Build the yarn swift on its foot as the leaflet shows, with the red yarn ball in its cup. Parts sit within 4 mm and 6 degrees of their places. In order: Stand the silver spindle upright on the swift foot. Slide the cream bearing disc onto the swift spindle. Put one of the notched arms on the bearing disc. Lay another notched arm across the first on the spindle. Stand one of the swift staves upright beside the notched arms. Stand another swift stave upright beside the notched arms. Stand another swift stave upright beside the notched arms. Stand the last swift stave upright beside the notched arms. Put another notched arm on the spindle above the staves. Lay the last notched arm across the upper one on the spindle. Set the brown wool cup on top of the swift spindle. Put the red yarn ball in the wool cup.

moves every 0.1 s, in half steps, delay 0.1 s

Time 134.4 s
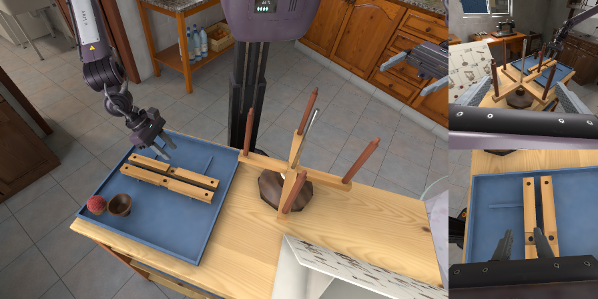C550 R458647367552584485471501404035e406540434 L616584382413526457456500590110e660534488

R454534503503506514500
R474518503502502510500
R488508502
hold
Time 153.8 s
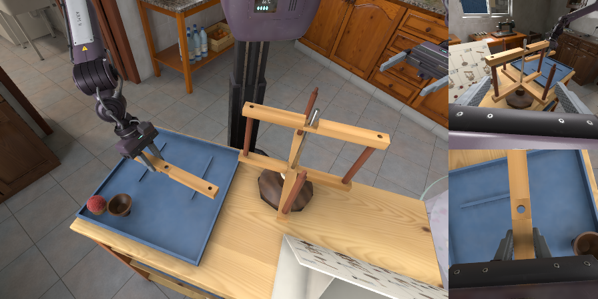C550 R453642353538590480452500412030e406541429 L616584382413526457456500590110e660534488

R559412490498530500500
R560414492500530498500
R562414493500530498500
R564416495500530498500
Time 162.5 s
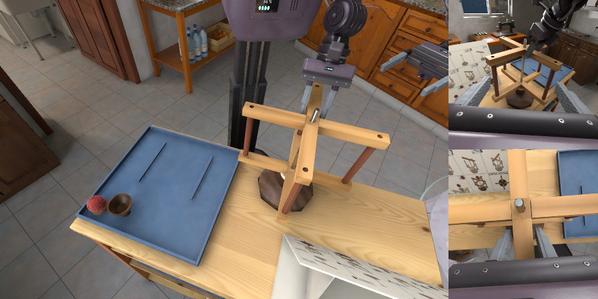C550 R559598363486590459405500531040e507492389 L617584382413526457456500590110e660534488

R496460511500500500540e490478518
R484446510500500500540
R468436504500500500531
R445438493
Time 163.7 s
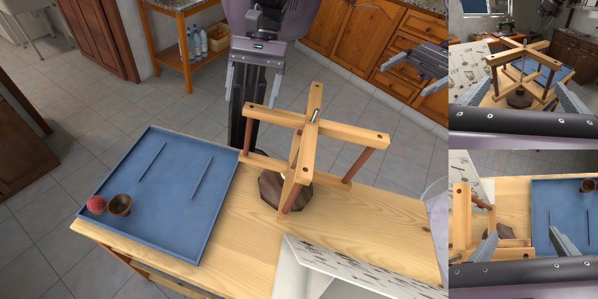C550 R514583352490590458403500525086e461483395 L617584382413526457456500590110e660534488

R394556471496476499500e362602502
R394562471496472501500
R396564472496468501500
R401564473496468499500
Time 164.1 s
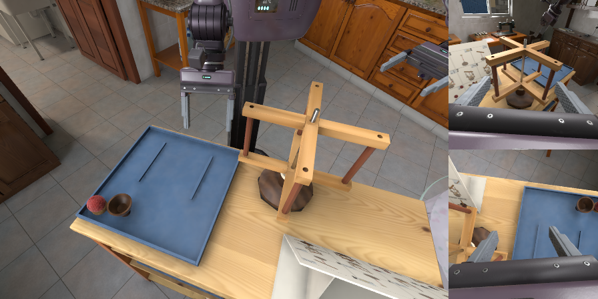C550 R491597345499589455400501505086e431503398 L616584382413526457456500590110e660534488

R405568473496468499500
R409572474494468499500e431634590
R409574474494468499500e455622591
R405576475496468501500e476586572
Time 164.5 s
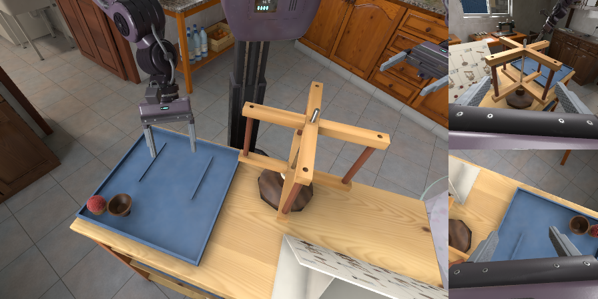C550 R470613338511588454402502481086e410530417 L616584382413526457456500590110e660534488

R407576474496468501500e491544545
R407578474496468499500e495514517
R409576476496468499500e500496492
R412576477494470499500e506492470
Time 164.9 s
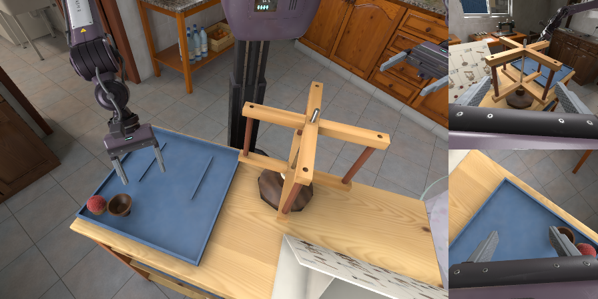C550 R449631332523587456410502457086e406542428 L616584382413526457456500590110e660533488

R416574477494470499500
R429564480496472501500
R443552483496478501500e513524456 Le504500497
R461536490498486500500e510536478
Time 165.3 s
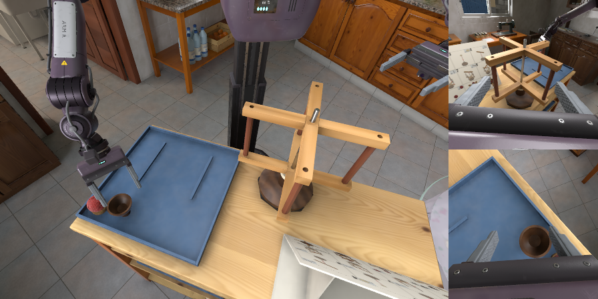C550 R432646327532586459421500439086e409539418 L616584382413526457456500590110e660534488

R465530497498490500500
R480520502
hold
R502498502500500500500
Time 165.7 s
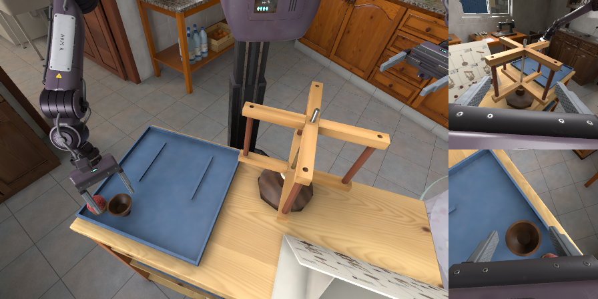C550 R427651326535585460425500434086e410544414 L616584382413526457456500590110e660534488

R500498502
R500498502
hold
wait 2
R503498504
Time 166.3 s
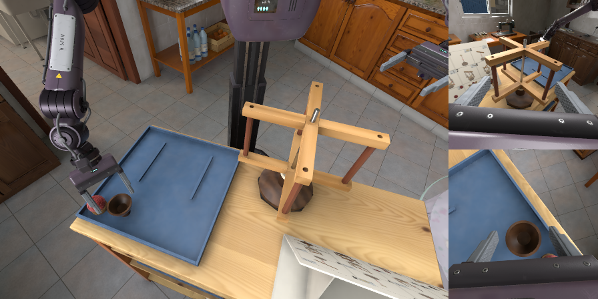C550 R427651326535585460425500434086e410544414 L616584382413526457456500590110e660534488

hold
hold
hold
R500506502
R500514502
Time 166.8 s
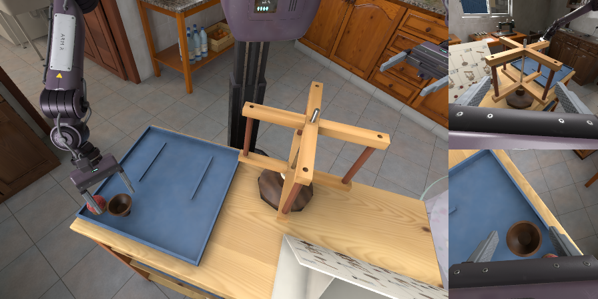C550 R427651326535585460425500434086e410544414 L616584382413526457456500590110e660534488

R500524502
R500532502
R501534504
R500528502
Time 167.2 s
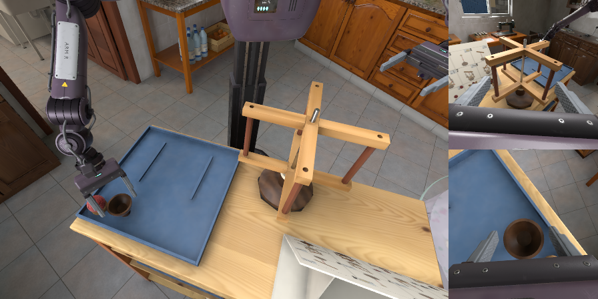C550 R427657326535585461425500434086e412546411 L616584382413526457456500590110e660534488

R500518502
R500510502
R501504504
hold
